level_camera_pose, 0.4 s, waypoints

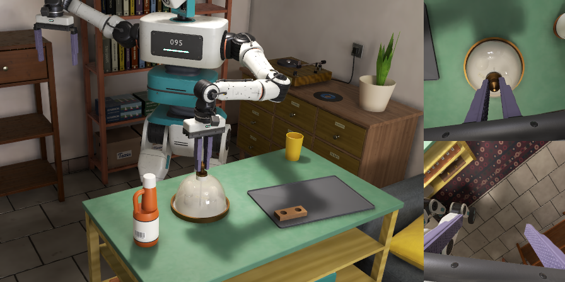R -554 540 1846, 0 100 0, -97 0 23, 128. L 7 757 1451, -1 100 1, -87 0 -49, 20. Base. Camera 914, 2 42 91, 100 -5 0
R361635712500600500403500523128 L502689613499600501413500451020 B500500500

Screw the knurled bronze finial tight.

L502690613500600501412500453029
